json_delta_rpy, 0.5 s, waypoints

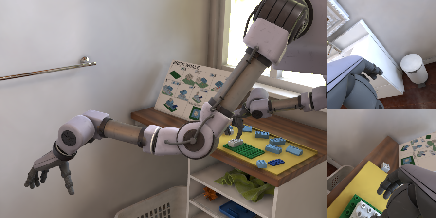R 314 -406 60, 2 -1 -100, 92 -40 2, 41, tips 15 19 124, 23 75 125, 5 75 125, -11 40 65, -27 38 59. L 593 424 154, 0 0 -100, -100 0 0, 96, tips 15 12 123, 26 -105 124, 5 -106 125, -16 -106 122, -40 -102 103. Base. Camera -148 1189 758, 43 -84 -34, -89 -46 1

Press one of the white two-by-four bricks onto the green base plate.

{"right": {"position": {"x": 7.4, "y": -3.8, "z": -19.7}, "rotation": {"roll": 0.0, "pitch": 0.4, "yaw": 0.0}, "thumb": {"thumb_x": 0.1, "thumb_y": -1.3, "thumb_z": -0.7}, "index": {"index_x": -0.3, "index_y": -0.1, "index_z": 0.0}, "middle": {"middle_x": 0.0, "middle_y": -0.1, "middle_z": 0.0}, "ring": {"ring_x": -0.1, "ring_y": 0.0, "ring_z": 0.5}, "little": {"little_x": -0.3, "little_y": -0.1, "little_z": 0.2}}, "left": {"position": {"x": -0.3, "y": 0.3, "z": -0.1}}, "base": {"forward": 0.0, "left": 0.3, "turn_left": 0.0}}
